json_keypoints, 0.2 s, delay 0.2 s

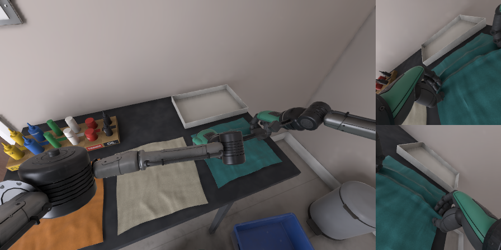R 494 -340 16, 2 5 -100, 97 23 3, 16, tips 14 32 124, 21 65 125, 3 61 126, -10 42 60, -22 40 55. L 444 -142 15, 6 -4 -100, -97 -25 -5, 13, tips 14 -33 124, 21 -65 126, 4 -58 125, -10 -40 66, -21 -39 60. Base. Head -9 41. Camera 130 -12 510, 67 -11 -74, -15 -99 2
{"right": {"points": [491.8, -346.3, 135.9, 476.0, -344.5, 15.6, 511.3, -336.0, 16.6], "thumb": [13.7, 31.7, 124.4], "index": [21.3, 65.0, 125.0], "middle": [3.4, 61.2, 126.3], "ring": [-10.2, 41.6, 60.4], "little": [-21.7, 39.9, 54.6]}, "left": {"points": [436.7, -136.9, 134.7, 427.6, -145.8, 14.3, 459.7, -137.6, 15.8], "thumb": [14.5, -33.1, 123.6], "index": [21.4, -65.0, 125.8], "middle": [4.4, -57.7, 125.2], "ring": [-9.7, -40.1, 66.3], "little": [-21.5, -39.2, 59.8]}, "base": [0.0, 0.0, 0.000], "head": [-0.149, 0.721]}

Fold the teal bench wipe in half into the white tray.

{"right": {"points": [487.2, -347.8, 131.4, 473.7, -345.0, 11.0, 507.1, -336.9, 12.4], "thumb": [13.9, 31.7, 124.4], "index": [21.1, 65.4, 125.2], "middle": [3.7, 58.1, 125.5], "ring": [-10.3, 41.8, 60.3], "little": [-21.3, 39.9, 54.5]}, "left": {"points": [436.5, -137.4, 131.0, 426.2, -146.1, 10.6, 459.1, -137.8, 11.9], "thumb": [14.7, -31.3, 124.1], "index": [21.4, -64.4, 125.8], "middle": [3.8, -56.6, 125.3], "ring": [-9.7, -40.1, 66.4], "little": [-21.3, -39.2, 59.8]}, "base": [-0.1, 0.0, 0.000], "head": [-0.151, 0.720]}
